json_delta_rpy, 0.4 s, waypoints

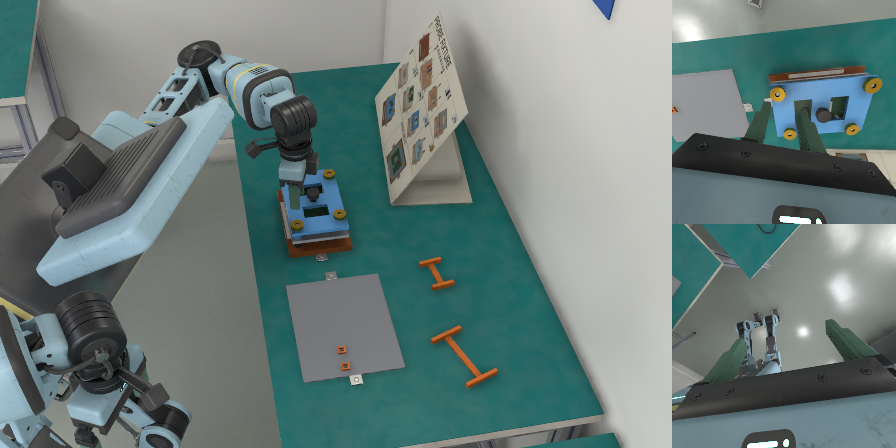R 328 -281 347, 0 0 -100, 0 -100 0, 110. L 330 427 151, 0 0 -100, -16 99 0, 36. Base. Camera 785 -789 1337, -21 68 -70, 96 29 0

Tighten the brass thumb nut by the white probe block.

{"right": {"position": {"x": 0.0, "y": 0.3, "z": -0.1}}, "left": {"position": {"x": -13.4, "y": 56.1, "z": 40.7}, "rotation": {"roll": -0.4, "pitch": 0.1, "yaw": -0.5}, "grip": 0.64}, "base": {"forward": 0.0, "left": 0.1, "turn_left": 0.0}}
